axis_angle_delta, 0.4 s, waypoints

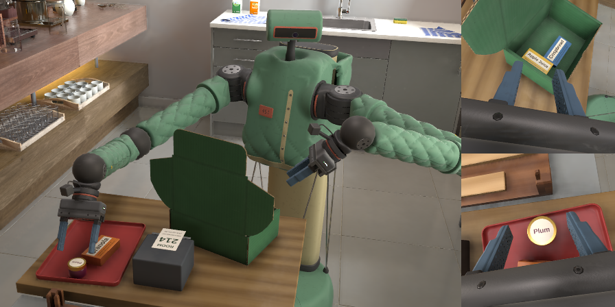R 1157 -73 85, 59 26 -77, 41 -91 0, 71. L 768 344 241, 31 -68 -66, -91 -41 -1, 40. Base. Camera 1975 843 884, -79 -45 -41, -51 86 3

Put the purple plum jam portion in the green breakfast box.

right position: 0.4 0.2 -4.9
left position: 0.1 0.0 0.0
base: 0.0 0.0 0.0
